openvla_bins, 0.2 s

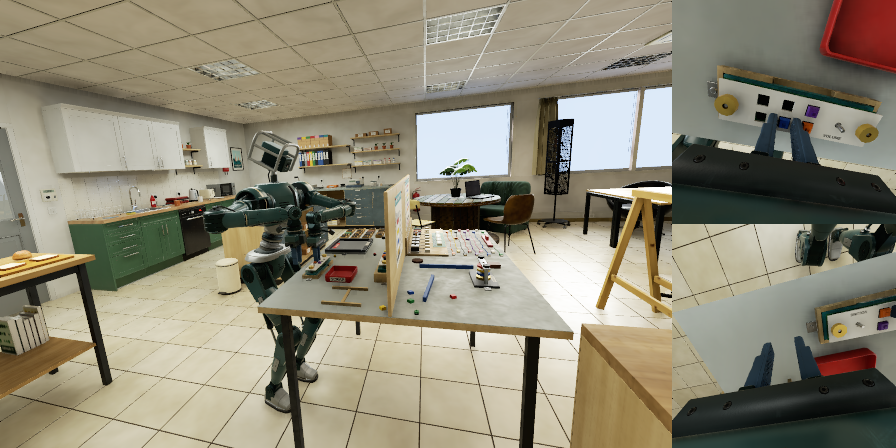R -166 156 1284, 7 98 19, 29 -20 94, 30. L -94 174 1486, 7 98 18, -30 20 -93, 20. Base. Camera 492, -7 -98 -19

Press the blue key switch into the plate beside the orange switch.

128 128 128 128 128 128 69 128 128 128 128 128 128 65 128 128 128
